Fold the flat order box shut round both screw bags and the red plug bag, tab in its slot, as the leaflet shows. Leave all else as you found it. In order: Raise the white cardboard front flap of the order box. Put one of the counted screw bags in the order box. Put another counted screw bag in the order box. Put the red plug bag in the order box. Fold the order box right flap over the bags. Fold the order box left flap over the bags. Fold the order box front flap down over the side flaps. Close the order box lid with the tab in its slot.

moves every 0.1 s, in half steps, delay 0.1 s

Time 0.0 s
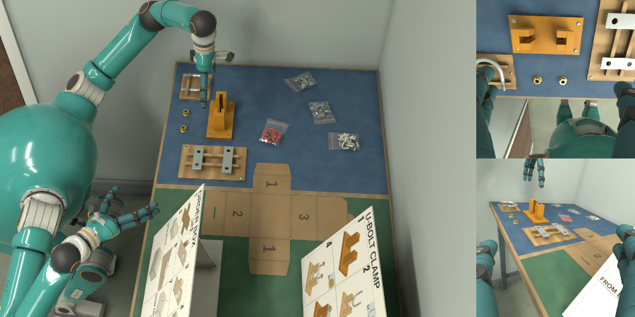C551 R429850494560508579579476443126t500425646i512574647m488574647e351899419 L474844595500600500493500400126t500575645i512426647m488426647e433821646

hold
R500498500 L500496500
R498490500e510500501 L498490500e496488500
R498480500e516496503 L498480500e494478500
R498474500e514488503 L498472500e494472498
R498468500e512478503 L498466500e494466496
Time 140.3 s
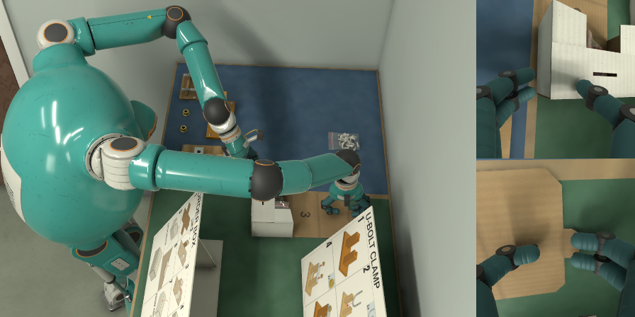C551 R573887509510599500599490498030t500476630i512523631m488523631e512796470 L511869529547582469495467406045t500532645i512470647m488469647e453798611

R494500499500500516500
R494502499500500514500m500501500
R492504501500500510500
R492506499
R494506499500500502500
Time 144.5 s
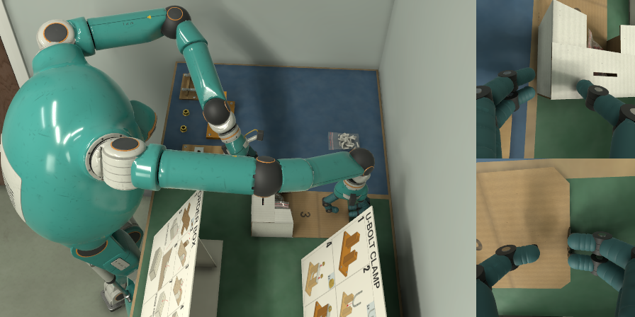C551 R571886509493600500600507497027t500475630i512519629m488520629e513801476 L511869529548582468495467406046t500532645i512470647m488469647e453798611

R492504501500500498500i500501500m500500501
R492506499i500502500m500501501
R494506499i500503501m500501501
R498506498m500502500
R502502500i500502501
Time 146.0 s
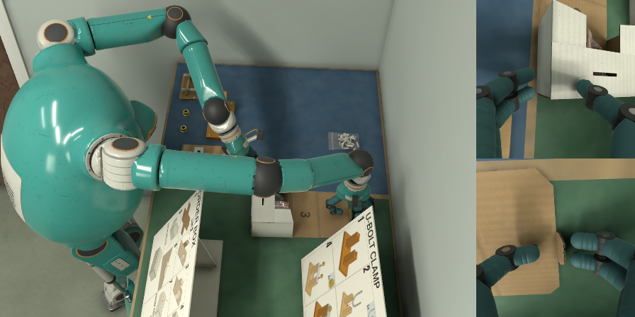C551 R575888509500600500600500498030t500475629i512523631m488523631e513803477 L511869529548582468495467406045t500532646i512470647m488469647e453798611

hold
Lt500494500
hold
Rt500505500i500496500m500495500
Ri500495500
Rt500505500i500495500m500494499
Rt500503500i500495500m500494499
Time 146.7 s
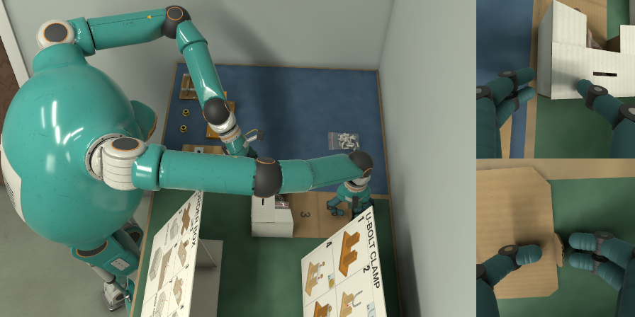C551 R575889509500600500600500498024t500479629i512520631m488520631e513803477 L511869529548582468495467406046t500532646i512470647m488469647e453798611

Rt500502500i500495500m500495500
Rt500502500i500495500m500495500
Rt500503500i500495500m500495500
Rt500504500i500495500m500495500 Lt500493499
Rt500504500i500495500m500495500
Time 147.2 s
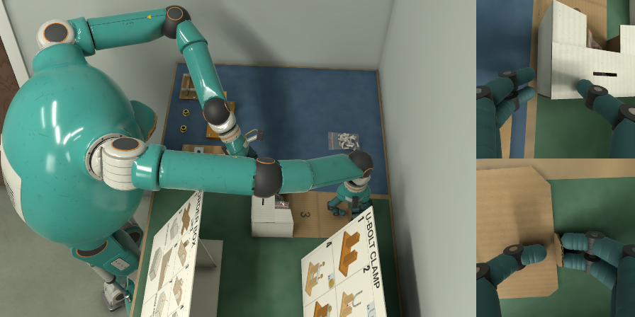C551 R575889509500600500600500498013t500483630i512513631m488513631e513803477 L511869529548582468495467406046t500532646i512470647m488469647e453798611

Rt500504500i500495500m500495500
Rt500504500i500495500m500495500
Rt500505500i500495500m500501500
Rt500505500
Rt500502500i500500499
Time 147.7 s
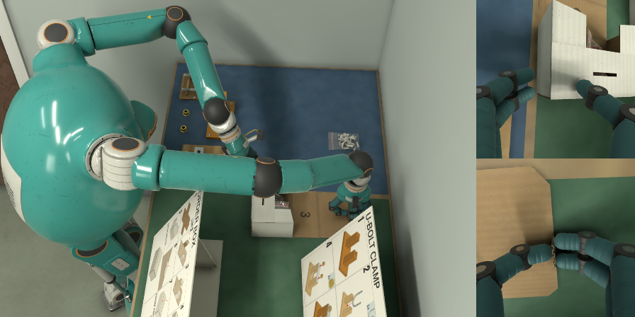C551 R576889509500600500600500497001t500489630i512506631m488507631e513803477 L511869529548582468495467406045t500532645i512470647m488469647e453798611

Rt500501498i500497498m500496499
Rt500503497i500495497m500493498
Rt500505496i500493496m500493497
Lt500494500
Ri500494497m500495498
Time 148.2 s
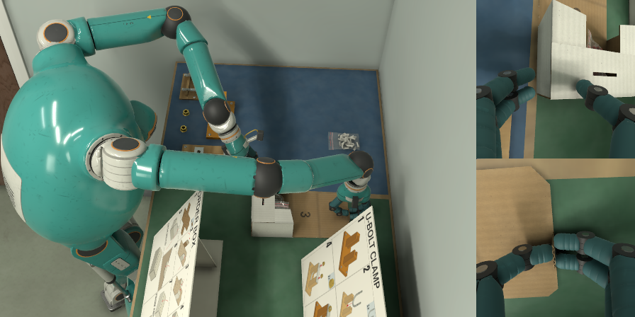C551 R576889509500600500600500497000t500491629i512505631m488506630e513803477 L511869529548582468495467406045t500532645i512470647m488469647e453798611

Rt500505497
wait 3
R500494500500500498500
R498484500501500494500
R496466501500500486500
R490452502499500478500
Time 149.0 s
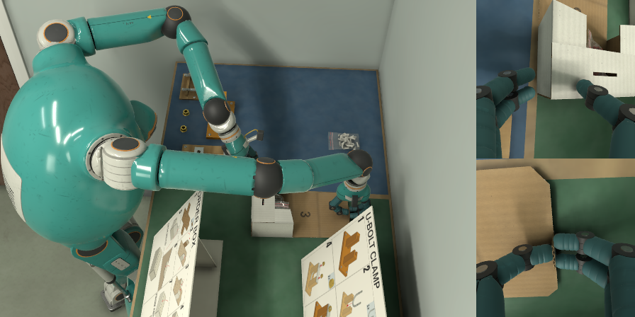C551 R576887509503600500600497497000t500491629i512505631m488506631e513801475 L511869529547582468495467406046t500532646i512470647m488469647e453798611

R484446502500500474500e485424446
R480446501500500472500
R474448502499500470500
R470450503499500468500
R464454504499500466500
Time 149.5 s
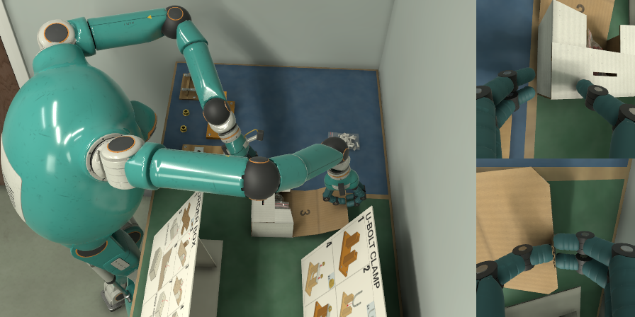C551 R572872508528596499596472498000t500491629i512505631m488506631e509783461 L511869529547582468495466406046t500532646i512470647m488469647e453798611

R462456504499500468500
R458460503501500467500
R460464502499500468500
R466472503498500474500
R478482503499500482500m500495496
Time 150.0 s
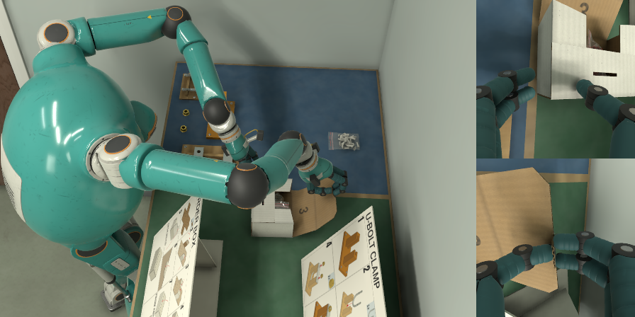C551 R562860509558582498582442498000t500491629i512505631m488506631e503775450 L511869529548582468495467406046t500532646i512470647m488469647e453798611

R490490504
R498498502502500498500
Lt500493499
hold
hold
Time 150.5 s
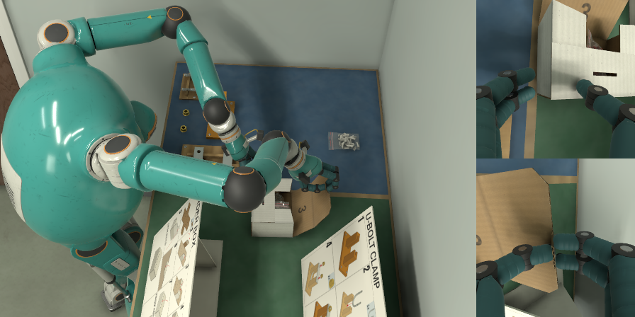C551 R559857509564577499577436498000t500491629i512505631m488506630e501775448 L511869529548582468495467406045t500532645i512470647m488469647e453798611

Lt500493500
Rt500503498i500496498m500497498
R504502501t500501500i500499500m500499500
R508506501t500499500i500501500m500501500
R510508500498500502500t500497500i500503500m500503500
R512512498499500508500t500496499i500504499m500504499
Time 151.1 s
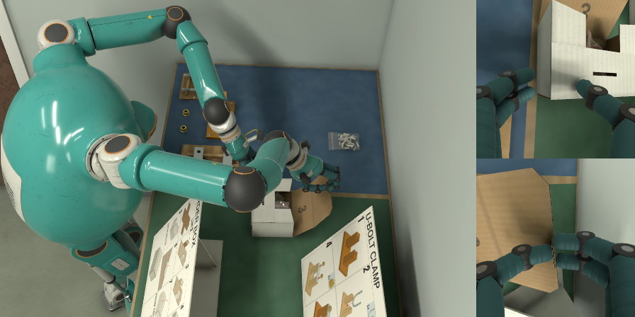C551 R559857509564577499577436498000t500489630i512506631m488507631e502775448 L511869529548582468495467406045t500532646i512470647m488469647e453798611

R517518493503498518500t500494500i500508500m500507500
R521524489502498526500t500487500i500516499m500514500
R524526486503500532500t500481501i500521500m500521500
R524528488505500534500t500485500i500518500m500518500
R525528490506500536500t500491500
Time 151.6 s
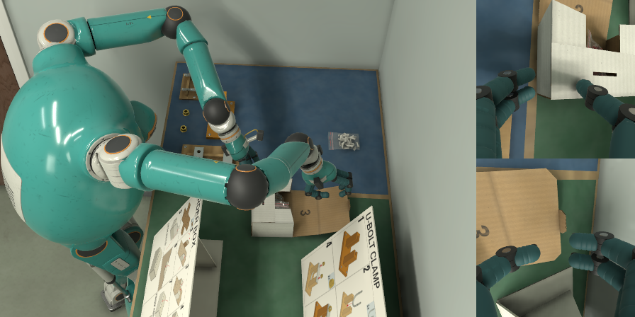C551 R563862507549587500587452498028t500476630i512521630m488521630e503776450 L511869529548582468495467406046t500532646i512470647m488469647e453798611

R525528490504498536500
R522530488503498534500
R520532487505498534500
R516534485505498534500
R512538484505498532500 Lt500493499
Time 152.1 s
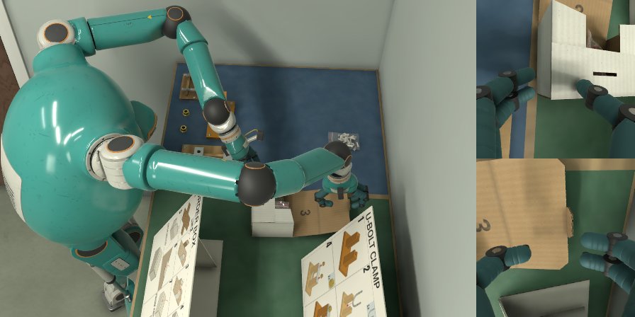C551 R568870504517598504598483497048t500467630i512532631m488532630e507782456 L511869529548582468495467406046t500532646i512470647m488469647e453798611

R510542484507498531500
R501538484507498529500
R488530488505498521500
R474514492504498514500
R465486495
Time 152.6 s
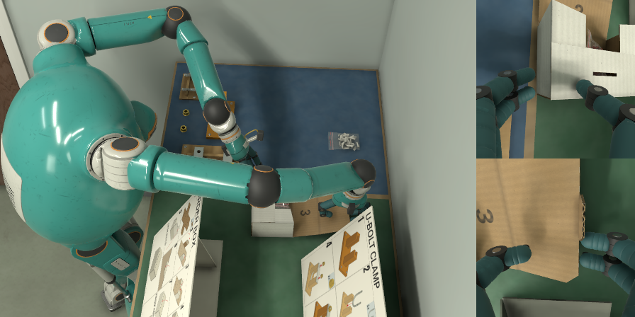C551 R567880501488599511599512499048t500467630i512532631m488532630e511795464 L511869529548582468495467406045t500532645i512470647m488469647e453798611

R462464500e485454466
R462452502
R462448502
R458452501
R454454501500500502500i500499500
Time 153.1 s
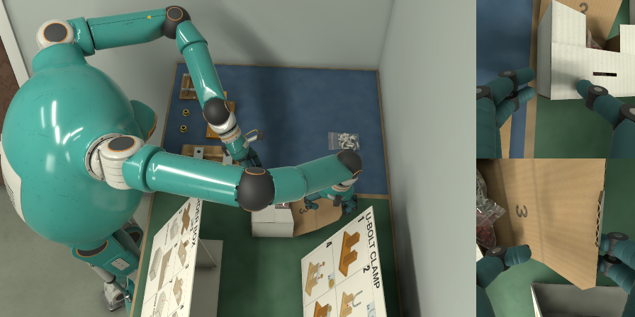C551 R557870501487599511599513499048t500467630i512533631m488532630e507785455 L511869529548582468495467406045t500532645i512470647m488469647e453798611

R447460500
R443466501 Lt500494500
R439474501
R438484502
R436494502
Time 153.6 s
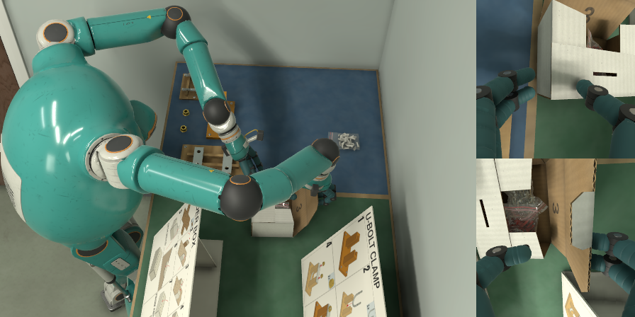C551 R542859501487599511599513499048t500467630i512533631m488532630e500777444 L511869529548582468495467406046t500532645i512470647m488469647e453798611

R436502502501500504500i500499500 Lt500493500
R438512502501500506500
R444522503501500506500
R454530501499498508500e497500494
R465534499499498508500m500498501e502502502
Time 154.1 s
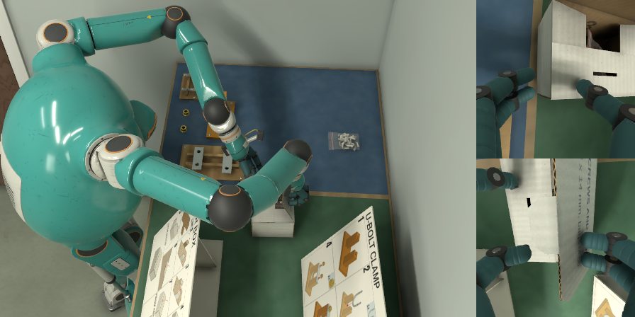C551 R524860501485598511599515499048t500467630i512532631m488533630e494776436 L511869529548582468495467406046t500532646i512470647m488469647e453798611

R480530501501500508500e505504503
R492518499501500506500e505504505
R500512500
R506506499m500498500
R510506500 Lt500493499
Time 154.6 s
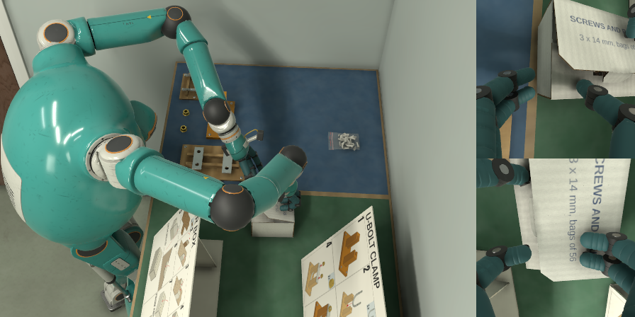C551 R518866501480597511598520500048t500467630i512532631m488532631e495776437 L511869529548582468495467406046t500532646i512470647m488469647e453798611

R514504500
R516502500m500501501
R516502498m500502501
R512504498m500503501
R508504499
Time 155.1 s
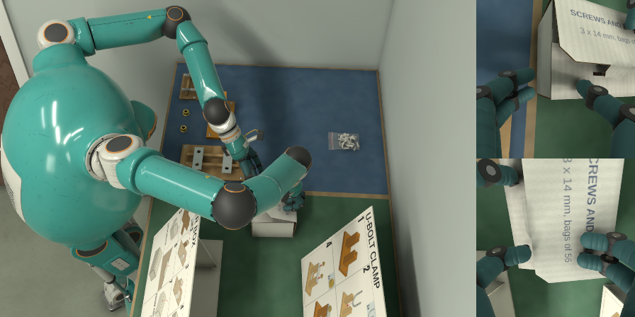C551 R522866501480597511598520500046t500467630i512532631m488529630e496777439 L511869529548582468495467406046t500532645i512470647m488469647e453798611

Rm500504502
Rm500504502
Rm500504502
Rm500504501
hold
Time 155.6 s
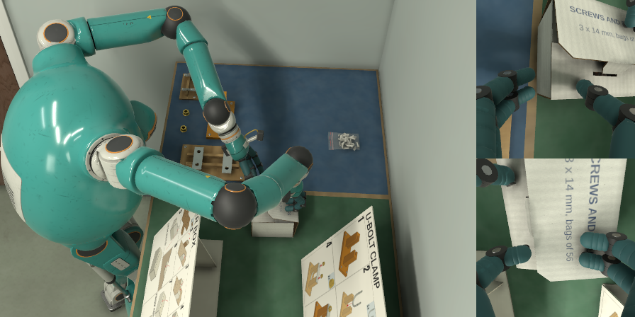C551 R522866501480597511598520500048t500467630i512532631m488532631e497777439 L511869529548582468495467406046t500532645i512470647m488469647e453798611

hold
hold
hold
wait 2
R502506500m500501501
hold
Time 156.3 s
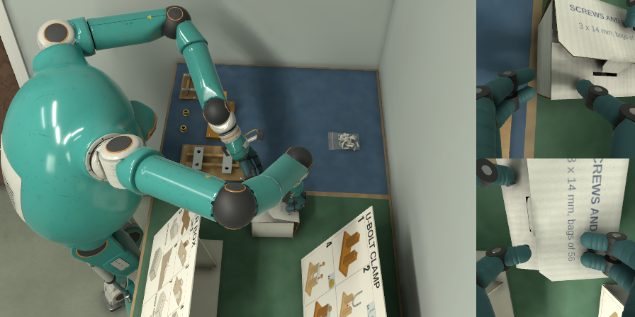C551 R522866501480597511598520500048t500467630i512532631m488533631e496777439 L511869529548582468495467406046t500532645i512470647m488469647e453798611

R500506500
R498508500m500501501
R496506501 Lt500493500
R496506501m500501501
R498504500
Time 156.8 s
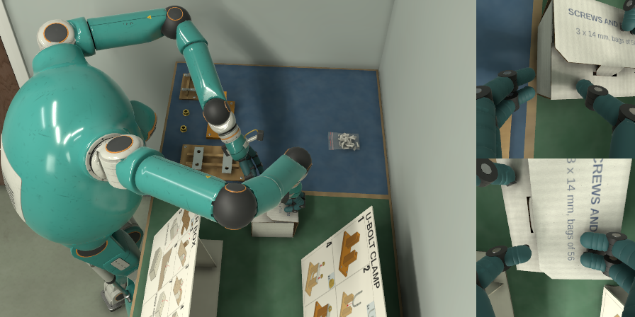C551 R521867501480597511598520500048t500467630i512532631m488533631e497777439 L511869529548582468495467406046t500532646i512470647m488469647e453798611

R498504500m500500501
hold
hold
hold
hold
R500502500
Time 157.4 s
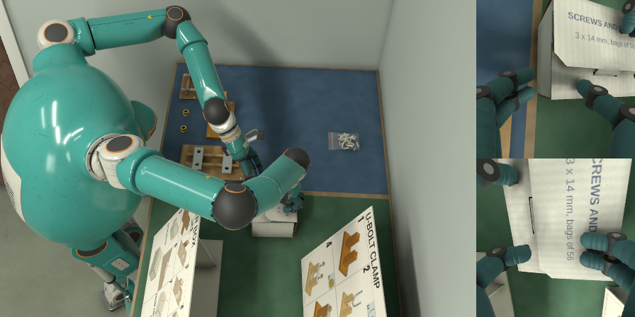C551 R521868501480597511598520500048t500467630i512532631m488532631e496777439 L511869529548582468495467406046t500532646i512470647m488469647e453798611

R496504501
R494504499m500501500 Lt500492499
R492504499
R492506499
R494506501m500499500
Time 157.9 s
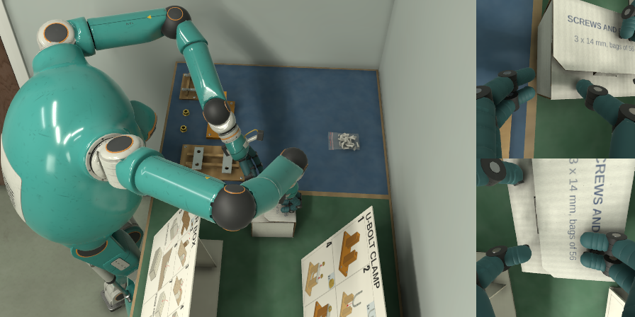C551 R519868501480597511598520500048t500467630i512532631m488533631e496777438 L511869529548582468495467406046t500532646i512470647m488469647e453798611

R496506501
R496508501
R498510498
R498510498 Lt500493499
hold
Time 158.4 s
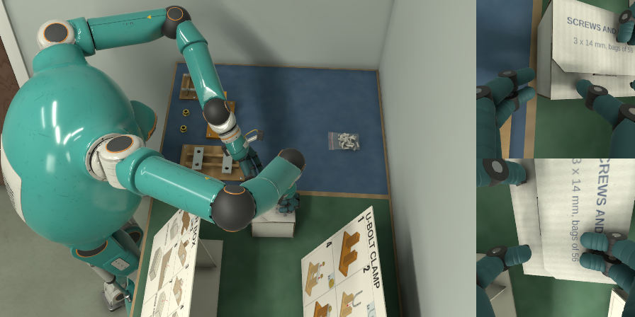C551 R518869502481597511598520500048t500467630i512532631m488532629e496777438 L511869529548582468495467406045t500532646i512470647m488469647e453798611

hold
R498504498 L497518505
R497498496m500501503 L497510505
R497486496 L495498507
R497474494 L494484513
R494462485m500500499 L494466527
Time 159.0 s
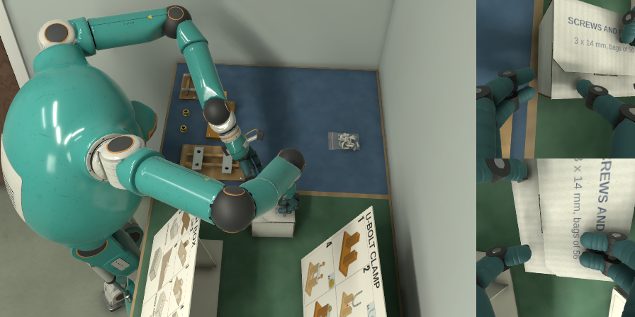C551 R517868501480597511598520500048t500467630i512532631m488532631e495777437 L511869529547583470496468405044t500530645i512470647m488469647e453798611

R488452474 L494454539t500502501
R484444460 L497448557t500505501
R480440450 L497444571t500506501e470452557
R480440450 L497446571t500504500
R483446454 L496452565
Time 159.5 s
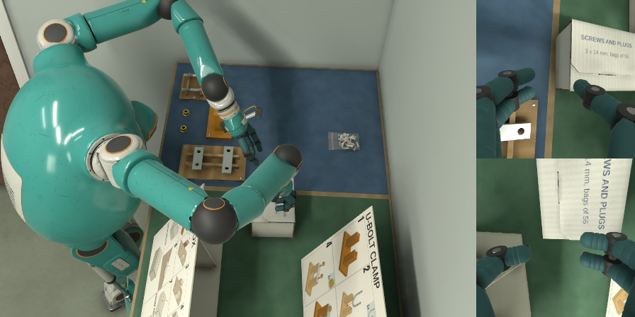C551 R514853492480597511598520500048t500467630i512532631m488532631e485774427 L510856542547583471496470405043t500530646i512470647m488469647e448787622

R489460465 L498466549
R492476477 L499478533
R496490488 L500490516
hold
hold
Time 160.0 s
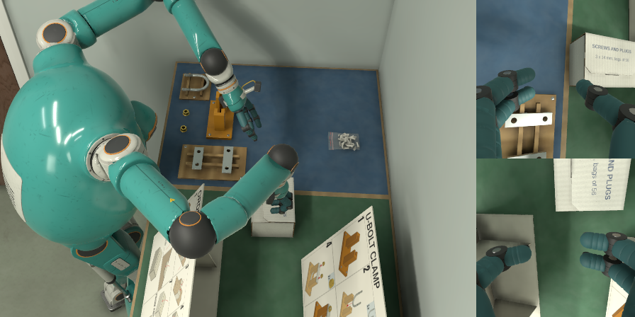C551 R511843484480597511598520500048t500467630i512532631m488532631e476775420 L509847554547584471496469405045t500532646i512470647m488469647e442782632

hold
hold
hold
hold
hold
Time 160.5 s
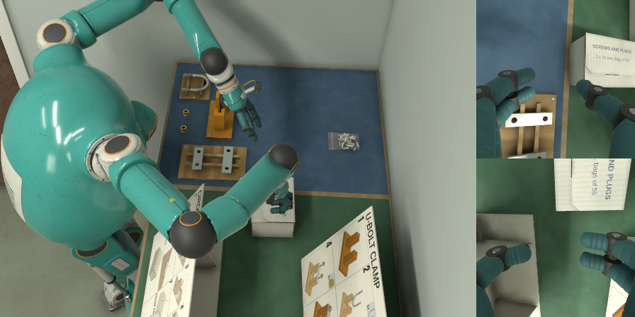C551 R511844484480597511598520500048t500467630i512532631m488532631e476774420 L509847554547584471496470405045t500532646i512470647m488469647e442782632

hold
hold
hold
hold
hold
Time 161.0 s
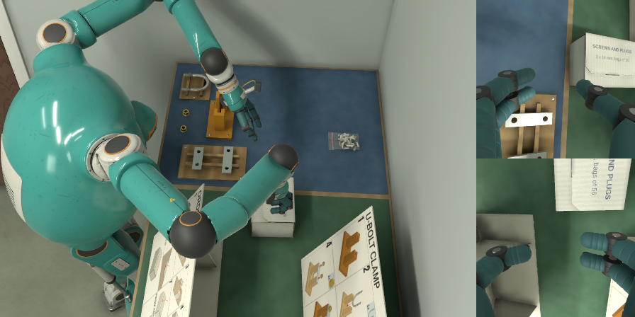C551 R511844484480597511598520500048t500467630i512532631m488532631e476774420 L509847554547584471496470405045t500532646i512470647m488469647e442782632

done
